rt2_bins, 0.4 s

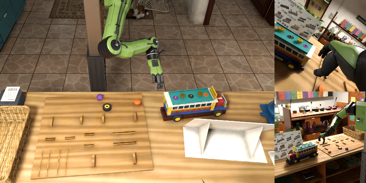R 246 -463 182, 7 -24 -97, 8 -97 24, 53, tips 15 13 124, 24 81 125, 6 80 125, -10 40 66. Base. Camera 0 -1477 1172, 9 69 -72, 100 -8 4

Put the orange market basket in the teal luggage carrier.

0 71 131 90 146 133 112 115 128 128 128 128 128 128 128 128 128 128 128 128 128 128 128
